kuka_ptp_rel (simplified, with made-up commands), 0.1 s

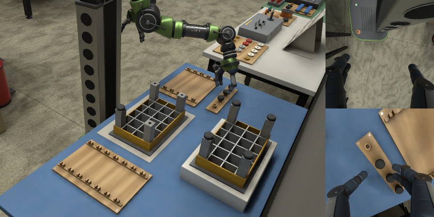R joints -23 18 71 -37 -72 -111, 588 -74 91, 0 0 -100, -77 64 0, 55, tips 0 -37 146, 12 36 147, -12 36 147. L joints 3 -62 122 -4 -106 -5, -49 224 78, -10 0 -99, -99 5 10, 126, tips 0 75 145, 12 -74 147, -12 -74 147. Torso joints 788. Base. Camera 719 -1307 822, -26 76 -60, 92 39 9

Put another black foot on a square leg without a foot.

R: PTP_REL {A1 0.02, A2 0.16, A3 -0.99, A4 -0.19, A5 0.67, A6 0.53}
R: GRIP(56.0)
L: PTP_REL {A1 0.10, A2 -0.01, A3 0.00, A4 -0.07, A5 0.02, A6 -0.08}
